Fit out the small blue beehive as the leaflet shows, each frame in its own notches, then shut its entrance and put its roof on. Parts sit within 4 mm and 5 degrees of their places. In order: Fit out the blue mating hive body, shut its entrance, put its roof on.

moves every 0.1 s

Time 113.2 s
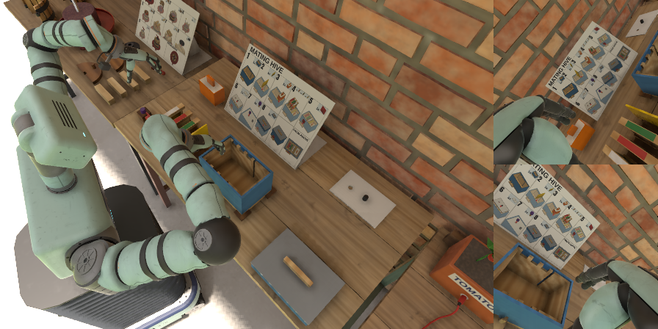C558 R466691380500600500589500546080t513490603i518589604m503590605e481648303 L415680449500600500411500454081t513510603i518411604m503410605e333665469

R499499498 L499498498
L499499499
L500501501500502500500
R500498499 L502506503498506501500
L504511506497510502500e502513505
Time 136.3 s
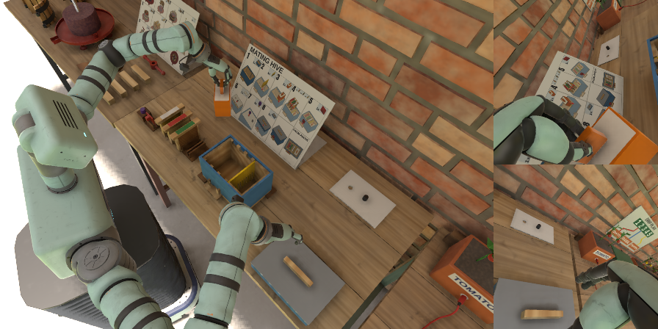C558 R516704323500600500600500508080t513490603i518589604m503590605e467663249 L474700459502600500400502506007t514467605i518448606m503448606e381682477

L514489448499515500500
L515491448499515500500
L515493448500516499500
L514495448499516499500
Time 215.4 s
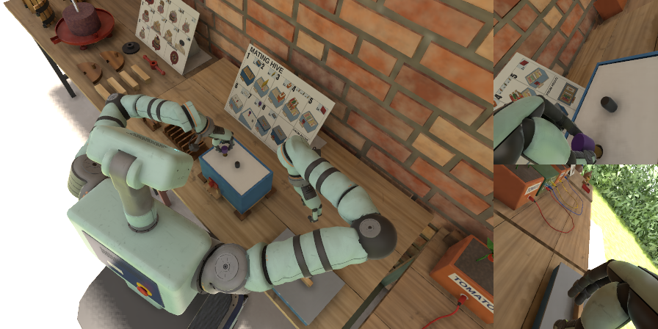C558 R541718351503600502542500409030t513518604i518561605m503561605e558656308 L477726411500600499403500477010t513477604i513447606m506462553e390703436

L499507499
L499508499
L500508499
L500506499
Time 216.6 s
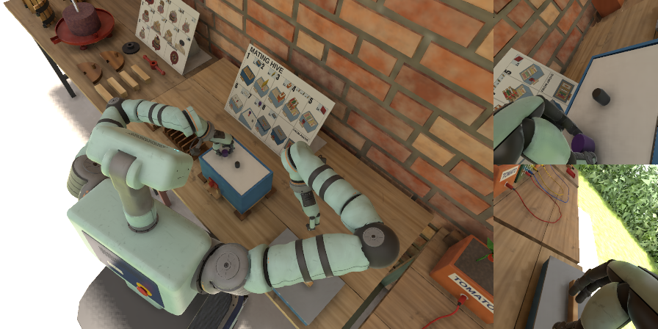C558 R540721345503600501525501403036t512515604i518564605m503564605e560660304 L477731411501600499403500477012t513479604i513446605m506462553e389707435

R495508481500518501500 Lt500502500i500497500
R495508480500519500500 Lt500506500i500492500m500500501
R496509480500518500500 L499499499t500508500i500489500m500501505
R496509480500518501500 Lt500505500i500490500
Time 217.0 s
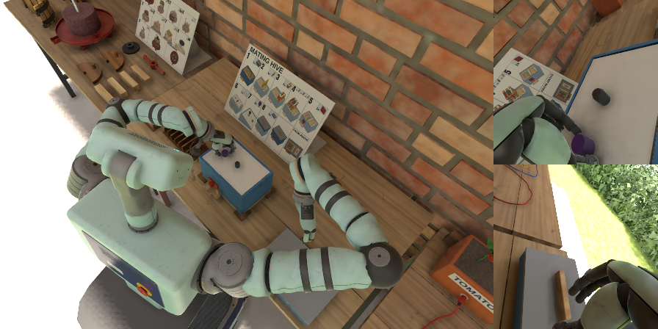C558 R539725337503600501497501400036t512515604i518564605m503564605e562665295 L477731411501600499403500477020t513484604i513439605m506462554e389707435

R495508480500518501500 Lt500501500i500493500m499500505
R495508480499518501500 Lm499500505
R495508480500518501500 L499497499
R495508481500518501500 L499489500t500496500i500503500
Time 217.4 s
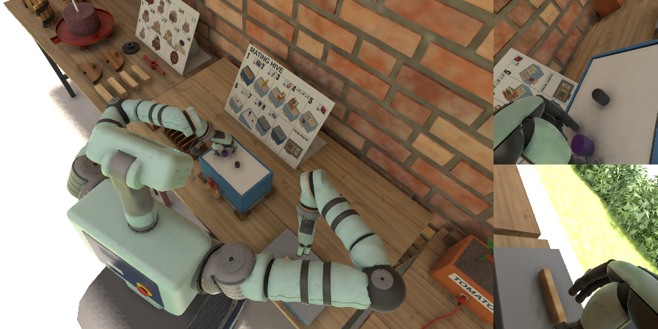C558 R537730328502600500469501405036t512515604i518564605m503564605e562668284 L477731411500600499403500477025t513485604i513432605m505463561e389707435

R496509480500519501500 L498480500t501492499i501508499m501500500
R496510481500518500500 L494477503t501489498i501512498m500500497
R495510482500518500500 L488477507t500502500i500501500m500500501
R496511484500517501500 L477482515t499507501e476492499
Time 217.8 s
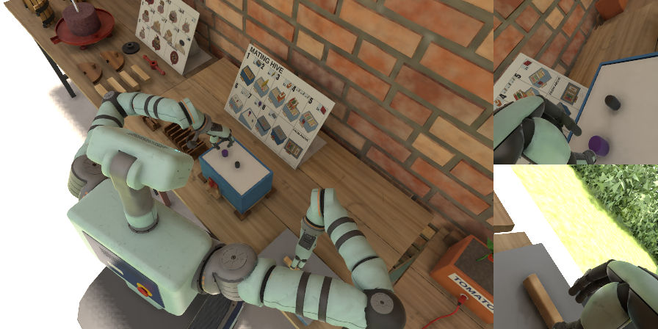C558 R536735320501600500443501418036t512515604i518564605m503564605e558669273 L475722412501600500403500477012t514477603i513441604m505463560e387699436

R497512487500516501500 L467489523m500500502
R497511492500513500500 L462493527m500500501
R497509496500510500500 L460496528
R498505498 L460497528
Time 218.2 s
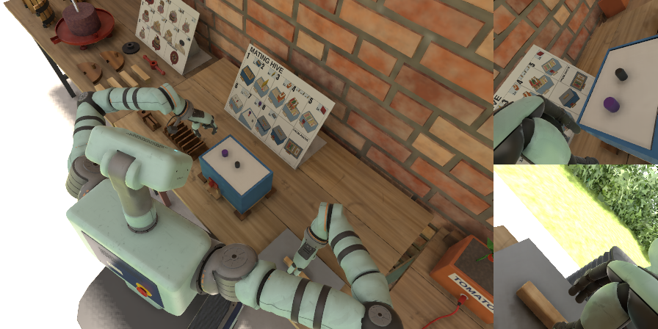C558 R535740316500600500427500431036t512515604i518564605m503564605e556668268 L459719423501600499403501477022t512485605i513437605m505463562e367698433

L461497528e459496484
L464496526e464496484
R500498500 L467497523e470493484
L473497518e478495487
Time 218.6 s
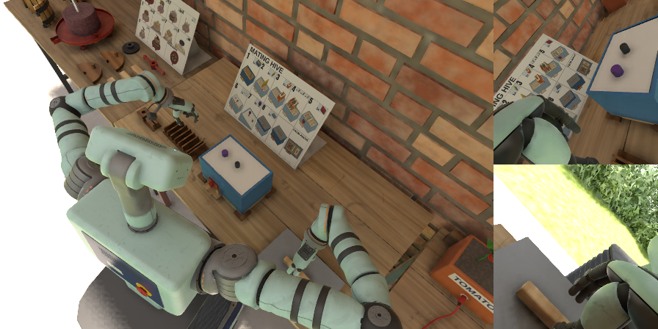C558 R535741316500600500427500432036t512515604i518564605m503564605e556668268 L443718435501600499403501477022t512485605i513437605m505463562e350695425

L480498513e484494490
L489499507e492497495
L496498502
R500499499500501500500
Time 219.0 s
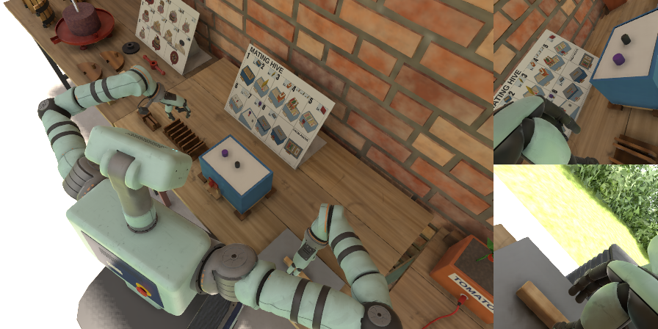C558 R535741316500600500427500432036t512515604i518564605m503564605e556668268 L437718439501600499403501477022t512485605i513437605m505463562e345693422

hold
R499500499
R499507498
R499513496
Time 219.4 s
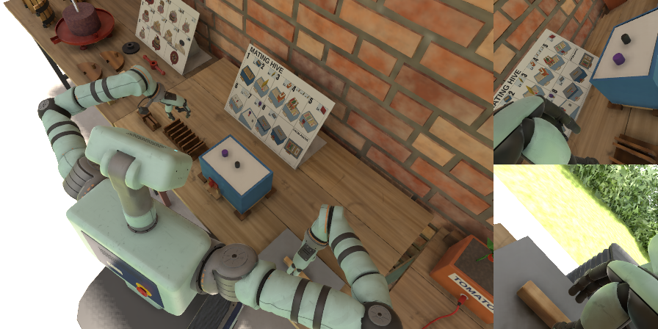C558 R535742316500600500426500432036t512515604i518564605m503564605e556669269 L437718439500600500403500477022t512485605i513437605m505463562e345693422

R499515497
R499515498
R500514499
R500513499
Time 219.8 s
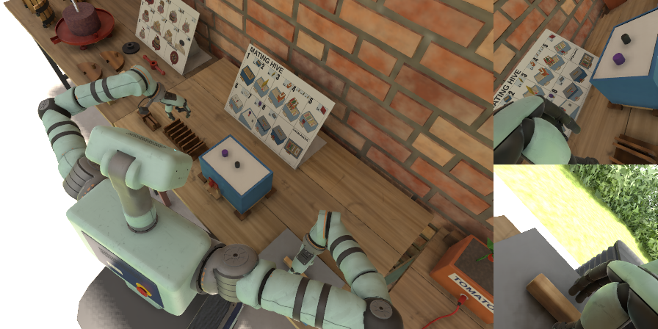C558 R535750315500600500426499432036t512515604i518564605m503564605e558671271 L437718439500600500403500477022t512485605i513437605m505463562e345693422

R499507499
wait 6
R499499499
hold
hold
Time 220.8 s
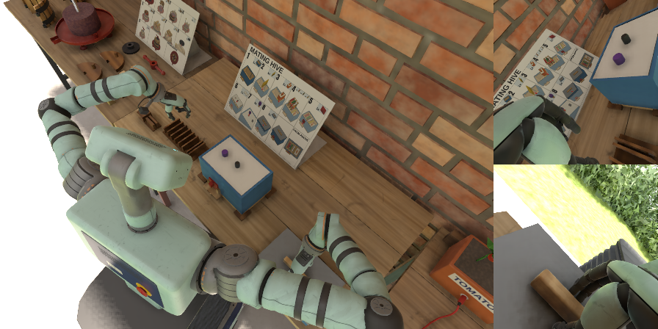C558 R535752315500600500426500432036t512515604i518564605m503564605e558671271 L437718439500600499403500477022t512485605i513437605m505463562e345693422

Rt501508500i500494500m500494500
Rt500508501i502496501m499496501
Rt500508501i501496501m500496501
Rt501509500i501496500m500495500
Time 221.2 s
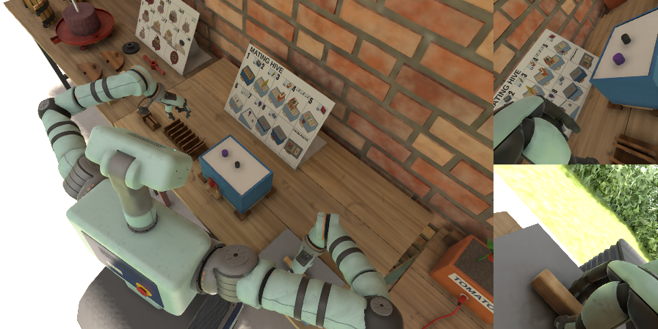C558 R535752315500600500426500432023t513523605i519559606m503559606e558671271 L437718439500600499403500477022t512485605i513437605m505463562e345693422

Rt501510499i500495500m500494500
Rt502511498i500494499m500494499
Rt501513497i499495500m500494499
Rt501514496i499494499m500493498
Rt500514496
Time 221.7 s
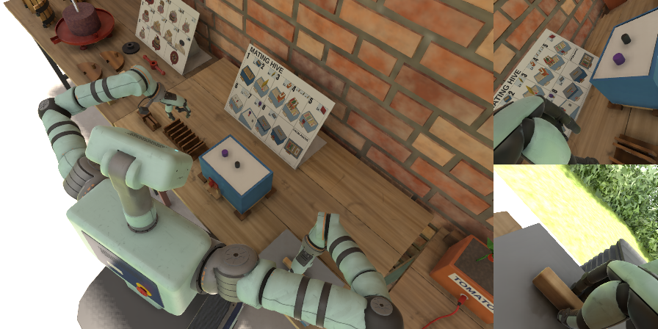C558 R535752315500600500426500432011t514530605i518554606m503554606e558671271 L437718439500600499403500477022t512485605i513437605m505463562e345693422

Rt500514496i500493499
Rt499514496
hold
R499497500t498515495
R498488501
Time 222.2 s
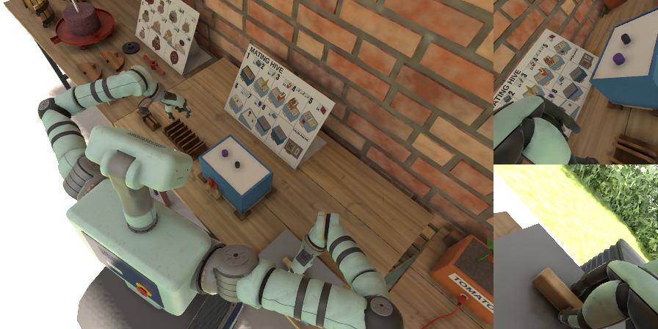C558 R535751315500600500426500432011t512530605i519554607m502554606e558671271 L437718439500600499403500477022t512485605i513437605m505463562e345693422

R496477504
R492469511
R488464519
R485463526
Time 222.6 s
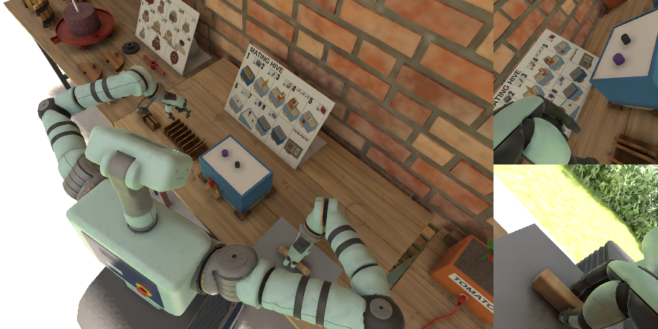C558 R531737321500600500426500432011t511530605i519554607m502555607e558669272 L437718439500600500403500477022t512485605i513437605m505463562e345693422

R482464530
R481464532500500500500
R481465532
R481465532
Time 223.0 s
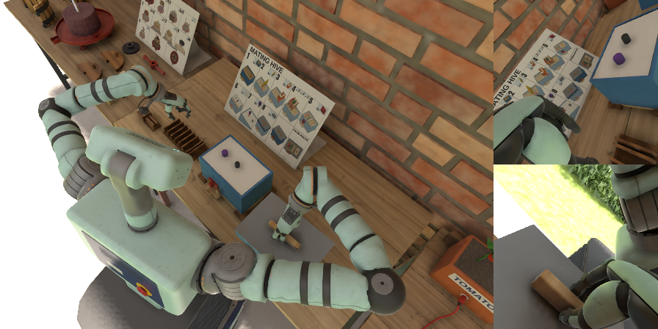C558 R523722336501600500427500432011t511530605i519554607m502555607e562669285 L437718439500600500403500477022t512485605i513437605m505463562e345693422

R481465533
R480466533e501493542
R480468534e498492543
R479472537e495493546
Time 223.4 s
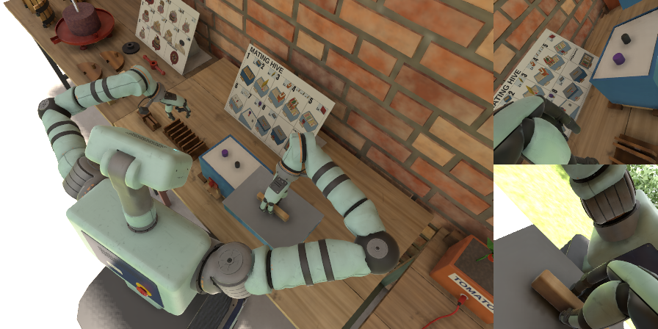C558 R514707351501600499427500432011t511530605i519554607m502555607e562666304 L437718439500600499403500477022t512485605i513437605m505463562e345693422

R477477539e492495548
R476483541e488495549
R476489542
R475495543
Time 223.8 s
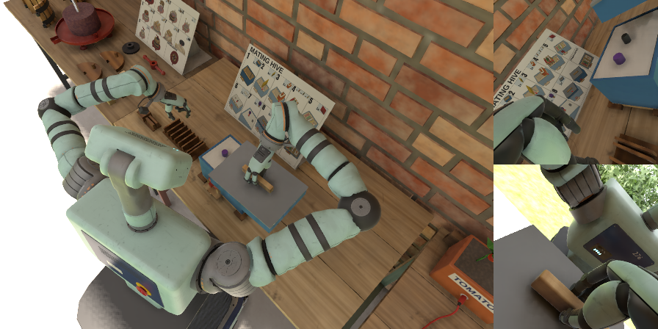C558 R503701370501600499427500432011t511530605i519554607m502555607e557664325 L437718439500600499403500477022t512485605i513437605m505463562e345693422

R475500544
R476503544
R476504543
R478507539502500500500
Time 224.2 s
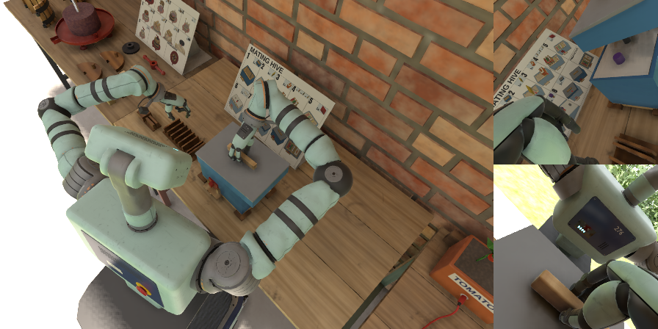C558 R492703390500600498427499432011t511530605i519554607m502555607e546665345 L437718439500600499403500477022t512485605i513437605m505463562e345693422

R480511535
R486515525
R492516515
R497510507
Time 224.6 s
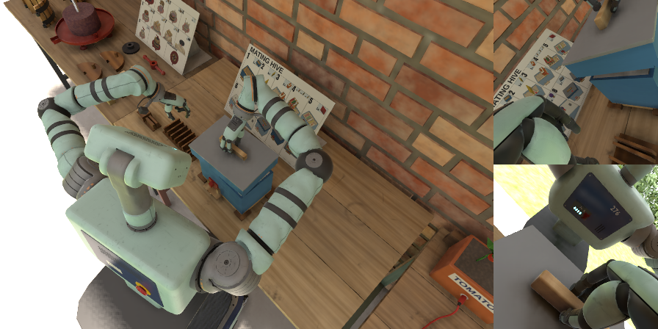C558 R486709400501600499427500432011t511530605i519554607m502555607e537668355 L437718439500600499403500477022t512485605i513437605m505463562e345693422

hold
hold
hold
hold
hold
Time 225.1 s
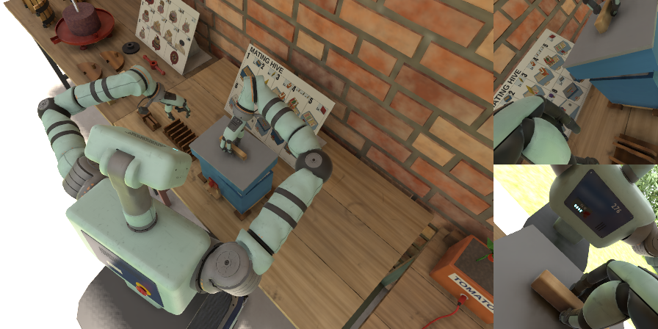C558 R486710400501600500427500432011t511530605i519554607m502555607e537668356 L437718439501600499403500477022t512485605i513437605m505463562e345693422

R501498498
R502498497
hold
R500498498
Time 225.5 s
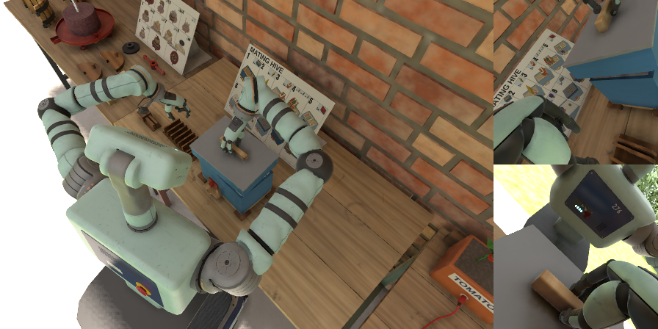C558 R486710400501600500427500432011t511530605i519554607m502555607e537668355 L437718439500600499403500477022t512485605i513437605m505463562e345693422

hold
hold
R501499498
R501501498499501500500
R501503498499502501500
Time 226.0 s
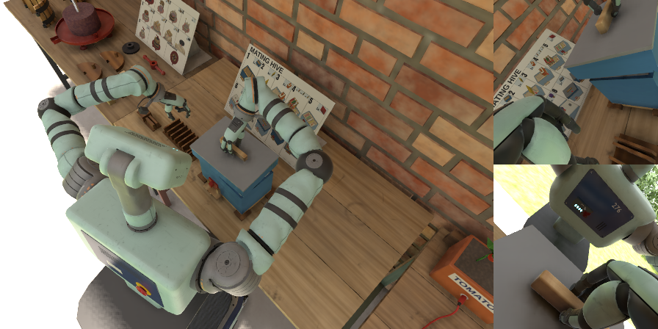C558 R486711400500600499426500433011t511530605i519554607m502555607e537669356 L437718439500600499403500477022t512485605i513437605m505463562e345693422

R501503498499502501500
R501503497499502500500
R501503497499503500500
R501503498
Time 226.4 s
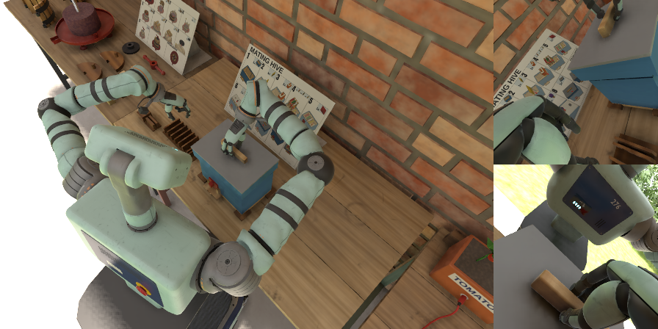C558 R487713400500600498424498436011t511530605i519554607m502555607e538671355 L437718439501600499403500477022t512485605i513437605m505463562e345693422

R501503498499502501500
R501503498499502501500
R501503498500502500500
R500503498500501500500
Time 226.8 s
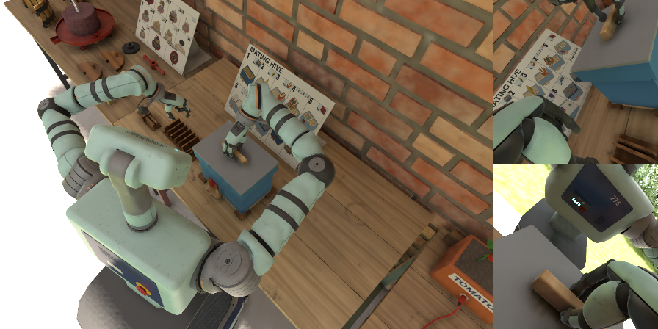C558 R487716400499600496422497438011t511530605i519554607m502555607e539673355 L437718439500600499403500477022t512485605i513437605m505463562e345693422

R500503498
R500503498
R500503498
R500503499
